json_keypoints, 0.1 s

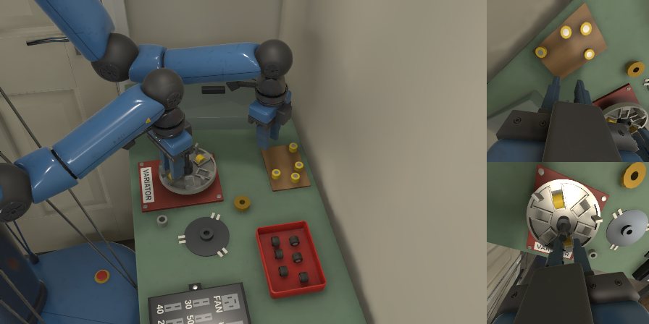R 376 113 78, 0 0 -100, 77 -64 0, 22. L 565 243 71, 2 -2 -100, -46 -89 1, 29. Base. Camera 603 -538 908, -7 64 -76, 99 16 3
{"right": {"points": [375.4, 113.7, 198.3, 359.8, 126.8, 78.2, 391.9, 100.1, 78.3]}, "left": {"points": [562.4, 245.3, 191.4, 554.0, 221.1, 71.7, 576.5, 264.2, 71.2]}, "base": [0.0, 0.0, 0.000]}

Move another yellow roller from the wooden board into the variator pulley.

{"right": {"points": [384.6, 104.5, 209.0, 369.0, 117.5, 88.9, 401.1, 90.7, 89.1]}, "left": {"points": [569.5, 223.1, 172.4, 563.9, 195.3, 53.3, 593.5, 233.7, 52.8]}, "base": [0.0, -0.1, 0.000]}
